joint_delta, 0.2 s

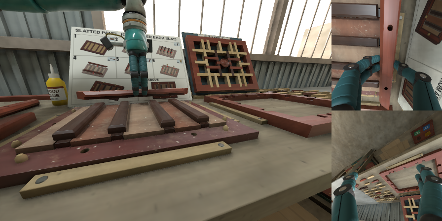R joints 125 117 -59 134 107 -102 -42, 370 -371 202, 29 -17 -94, 2 98 -17, 126, tips 0 -75 146, 12 74 147, -12 74 147. L joints 109 71 -65 111 -80 95 96, 480 178 56, -3 -2 -100, 87 50 -4, 26, tips 0 22 145, 12 -21 147, -12 -21 146. Torso joints 349. Base. Head 14 17. Camera 181 23 95, 93 23 -30, 25 -97 0

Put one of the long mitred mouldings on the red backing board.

Ri500500500m500500500 L497501500504498497501485t500479491i500517494m500517494 B500500500
